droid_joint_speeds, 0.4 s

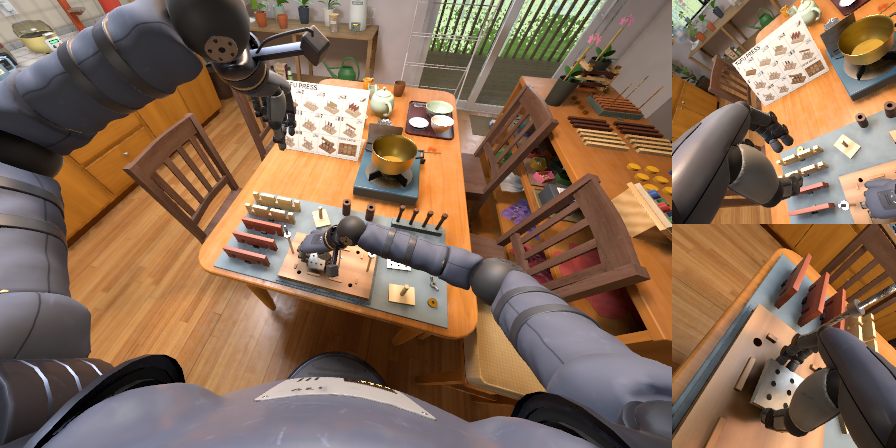R joints 48 15 -79 88 54 -50 -10, 445 97 60, 3 -1 -100, 20 98 0, 51, tips 15 11 125, 24 76 125, 6 76 125, -10 42 56, -22 42 51. L joints 96 42 -70 115 69 -98 68, 516 140 448, 0 0 -100, -100 0 0, 33, tips 15 -23 124, 23 -71 125, 6 -71 125, -10 -40 67, -22 -39 59. Torso joints 748. Base. Camera 123 6 700, 59 5 -81, 8 -100 0

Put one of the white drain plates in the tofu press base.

[-0.02, -0.01, -0.01, -0.05, 0.00, 0.03, -0.03, 0.62, 0.000, 0.000, 0.000, 0.000, 0.000, 0.000, 0.000, 0.000, 0.000, 0.000, 0.000, 0.000, 0.000, 0.000, 0.000, 0.00, 0.00, 0.00, 0.00, 0.00, 0.00, 0.00, 0.65, 0.000, 0.000, 0.000, 0.000, 0.000, 0.000, 0.000, 0.000, 0.000, 0.000, 0.000, 0.000, 0.000, 0.000, 0.000, 0.000, 0.000, 0.000, 0.000]
